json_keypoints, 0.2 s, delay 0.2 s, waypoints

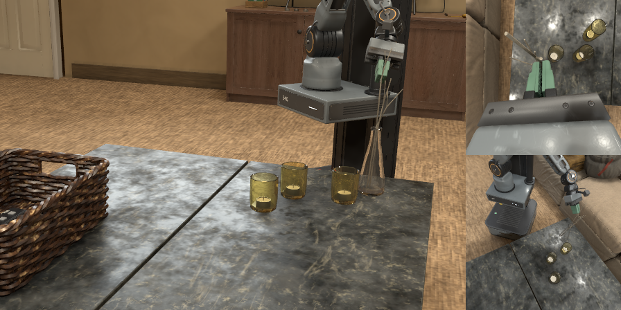R 268 545 796, 52 52 -68, 79 -58 17, 3. Camera 1446 1858 1097, -46 -84 -30, -88 48 2
{"arm": {"points": [205.4, 482.8, 877.5, 259.3, 551.4, 794.4, 277.3, 538.1, 798.2]}}

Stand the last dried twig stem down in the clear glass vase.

{"arm": {"points": [204.6, 481.3, 794.5, 258.5, 551.6, 712.7, 277.3, 537.7, 716.5]}}
